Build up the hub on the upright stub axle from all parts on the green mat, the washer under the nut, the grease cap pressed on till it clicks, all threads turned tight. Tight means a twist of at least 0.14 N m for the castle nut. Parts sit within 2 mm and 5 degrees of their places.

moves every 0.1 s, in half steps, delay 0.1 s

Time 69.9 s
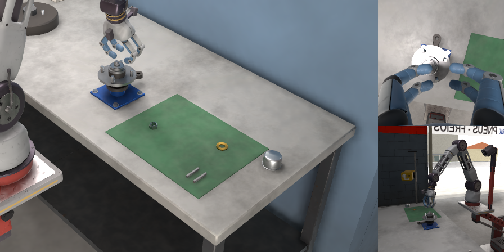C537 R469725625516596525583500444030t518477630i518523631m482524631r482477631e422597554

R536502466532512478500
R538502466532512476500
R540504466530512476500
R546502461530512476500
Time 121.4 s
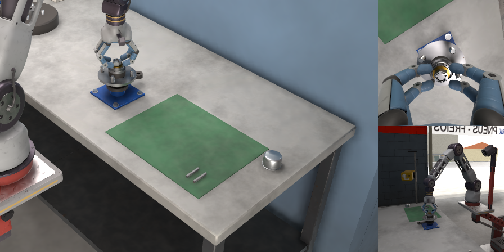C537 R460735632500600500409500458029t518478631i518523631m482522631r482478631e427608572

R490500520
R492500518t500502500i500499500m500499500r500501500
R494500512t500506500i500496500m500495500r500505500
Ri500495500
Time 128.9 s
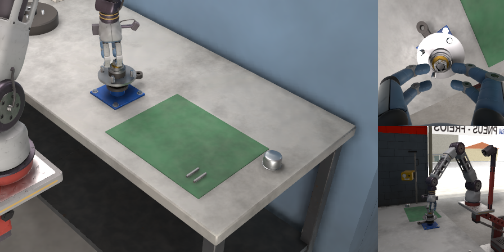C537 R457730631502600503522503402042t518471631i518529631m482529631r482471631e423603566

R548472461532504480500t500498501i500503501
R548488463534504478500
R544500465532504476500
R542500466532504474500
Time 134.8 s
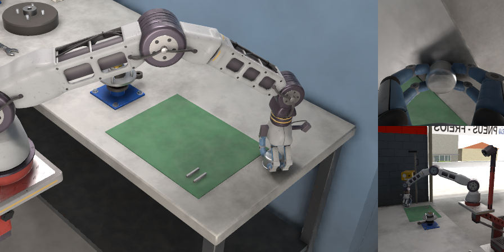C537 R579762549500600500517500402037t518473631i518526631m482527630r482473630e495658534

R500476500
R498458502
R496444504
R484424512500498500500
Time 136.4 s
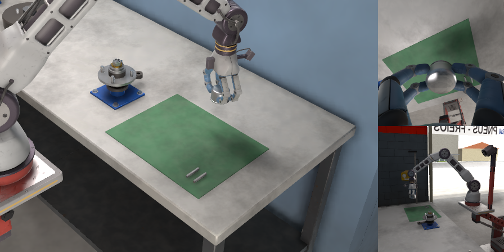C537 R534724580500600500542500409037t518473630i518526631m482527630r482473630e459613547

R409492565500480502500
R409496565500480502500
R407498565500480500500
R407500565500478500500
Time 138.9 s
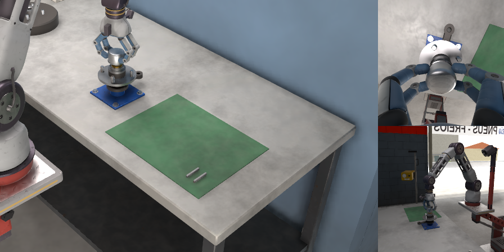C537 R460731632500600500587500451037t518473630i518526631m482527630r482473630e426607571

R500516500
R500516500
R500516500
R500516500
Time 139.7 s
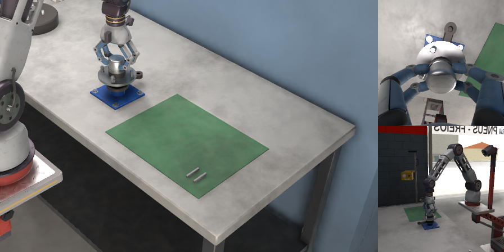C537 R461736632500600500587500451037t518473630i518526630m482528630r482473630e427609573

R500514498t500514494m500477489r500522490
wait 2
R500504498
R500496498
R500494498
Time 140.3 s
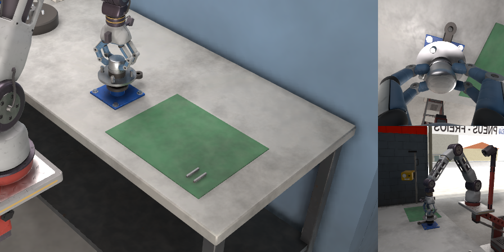C537 R461736632500600500587500452037t518473630i518526631m482527630r482473630e427609573

R500494498500500500500
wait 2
R500496500
R500498500t500511495i500483492m500482492r500518492
R500500500t500504499i500494498m500494498r500506498
Rt500499500i500500501m500500501r500500501
Ri500501500m500501500r500499500
Rt500499500r500499500
Rt500498500i500501500m500501500r500499500
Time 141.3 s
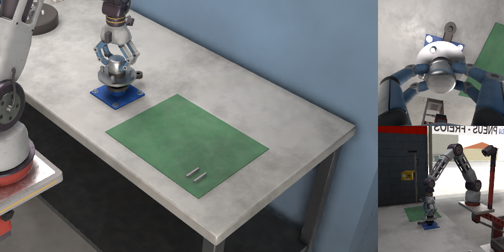C537 R461736632500600500587500452039t519472631i518527631m482529631r482472631e427609573

Rt500496500i500503500m500503500r500497500
Rt500495501i500507501m500506502r500494502
Ri500506501m500505502r500496501
Ri500503501m500502501
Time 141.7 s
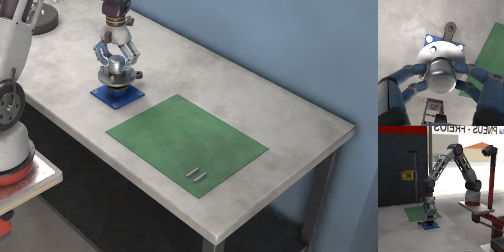C537 R461736632500600500587500452049t519467631i518533632m482533632r482467632e427609573

R500496500t500498503i500502502m500501502r500498502
R500478500506500498500t500495507i500505507m500504506r500495507
R498454498512500494500t500492511i500508511m500505509r500493511
R498434496520500490500t500494510i500504509m500508510r500493510
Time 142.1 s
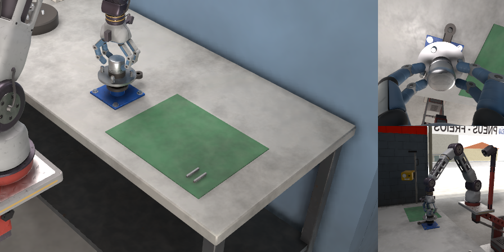C537 R461732632502600504587500452062t519462639i518539639m482538638r482461639e425605569

R498426496524500486500i500504506m500505507r500496506
R496430490528500484500t500498503
R492442488530500484500t500499500
R490454484532500484500
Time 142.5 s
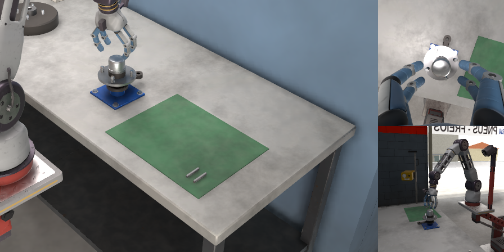C537 R460718631513596523587500452070t519458646i518543645m482543645r482457645e417596554

R490464484532500484500
R492468482532500482500t500499500
R492472482532500482500
R490474482530500484500
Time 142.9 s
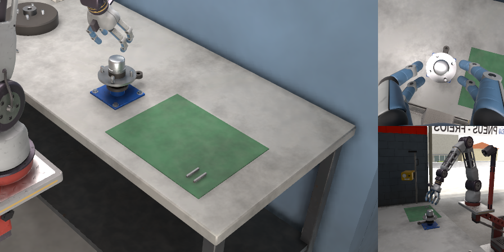C537 R458710628525586544587500451070t519457645i518543645m482543645r482457645e410591541

R490480484528500486500
R492484488522500488500
R496490492516500492500
R498496496508500496500
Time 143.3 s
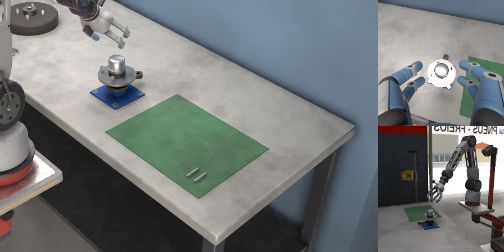C537 R457706626532575557587500451070t519457645i518543645m482543645r482457645e407589535

R500498498504500498500
hold
R500500500
hold
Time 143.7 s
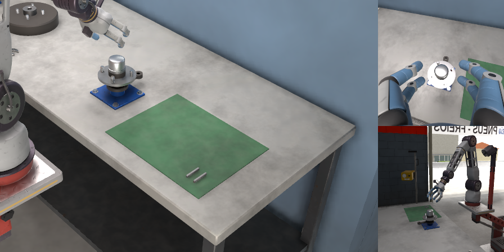C537 R457706625533574559587500451070t519457645i518543645m482543645r482457645e406589535

hold
hold
hold
hold
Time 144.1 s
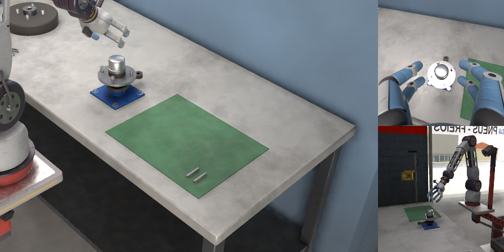C537 R457706626532574559587500451070t519457645i518543645m482543645r482457645e406589535

hold
hold
hold
hold
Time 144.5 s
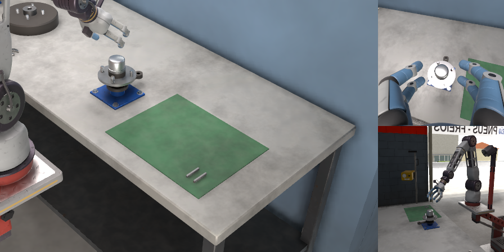C537 R457706626532574559587500451070t519457645i518543645m482543645r482457645e406589535

done
